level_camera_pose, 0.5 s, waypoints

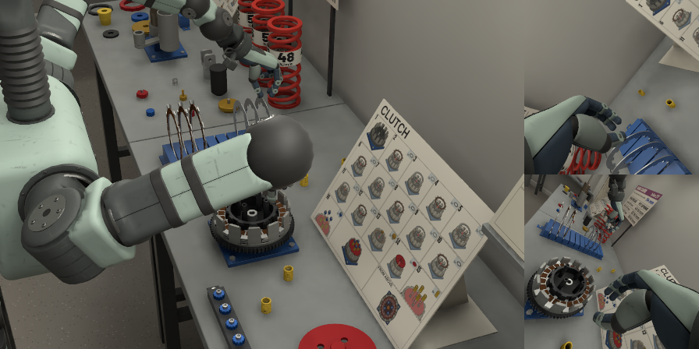R 19 861 1190, -8 98 17, 35 -13 93, 30, tips 13 18 104, 20 60 105, 5 61 105, -8 34 56. L 0 857 1557, 3 100 1, -95 3 -31, 11, tips 13 -28 104, 20 -52 105, 5 -51 105, -9 -34 55. Base. Camera 1054, -1 57 82, 100 1 0
R505715548492598517535487593030t500500500i500500500m500500500r500500500 L500714639503600501405503469011t500500500i500500500m500500500r500500500 B500500500

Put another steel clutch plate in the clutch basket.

Rr500501500 L500720654500600501405501469012t500501500
